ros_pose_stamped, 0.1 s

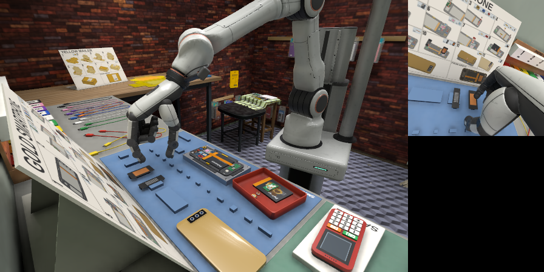R 658 -252 57, 7 9 -99, 79 -62 0, 31, tips 21 30 176, 22 103 178, 9 62 106, -14 57 94, -30 55 85. Base. Camera 1014 154 344, -75 -52 -41, -57 82 -1
pose: {position: {x: 0.6585, y: -0.2525, z: 0.0574}, orientation: {x: -0.898, y: -0.436, z: -0.051, w: 0.027}}
gripper: {position: 0.0314}
thumb: {thumb_x: 0.0215, thumb_y: 0.0297, thumb_z: 0.1762}
index: {index_x: 0.0219, index_y: 0.1031, index_z: 0.1781}
middle: {middle_x: 0.0089, middle_y: 0.0616, middle_z: 0.1055}
ring: {ring_x: -0.0139, ring_y: 0.0570, ring_z: 0.0941}
little: {little_x: -0.0304, little_y: 0.0554, little_z: 0.0851}
base: {forward: 0.0000, left: 0.0000, turn_left: 0.000}

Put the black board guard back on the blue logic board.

pose: {position: {x: 0.6762, y: -0.2713, z: 0.0565}, orientation: {x: -0.861, y: -0.505, z: -0.055, w: 0.033}}
gripper: {position: 0.0318}
thumb: {thumb_x: 0.0215, thumb_y: 0.0297, thumb_z: 0.1761}
index: {index_x: 0.0217, index_y: 0.1032, index_z: 0.1781}
middle: {middle_x: 0.0081, middle_y: 0.0617, middle_z: 0.1056}
ring: {ring_x: -0.0140, ring_y: 0.0570, ring_z: 0.0940}
little: {little_x: -0.0301, little_y: 0.0562, little_z: 0.0845}
base: {forward: 0.0000, left: 0.0002, turn_left: 0.000}
